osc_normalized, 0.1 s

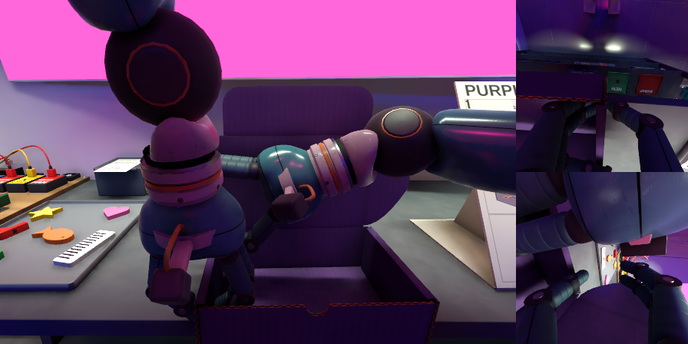R 479 68 104, 10 91 -41, 4 41 91, 44, tips 0 -27 144, 12 33 146, -12 34 147. L 411 52 28, 13 -3 -99, 0 100 -3, 6, tips 0 12 145, 12 -11 145, -12 -11 146. Base. Head 0 17. Camera 198 0 246, 96 0 -29, 0 -100 0

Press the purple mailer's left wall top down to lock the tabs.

[0.000, -0.009, -0.025, 0.000, 0.000, 0.000, -0.40, 0.000, 0.000, 0.000, 0.000, 0.000, 0.000, 0.000, 0.000, 0.000, 0.000, 0.000, 0.000, 0.000, 0.000, 0.000, 1.00, 0.000, 0.000, 0.000, 0.000, 0.000, 0.000, 0.000, 0.000, 0.000, 0.000, 0.000, 0.000, 0.000, 0.000]
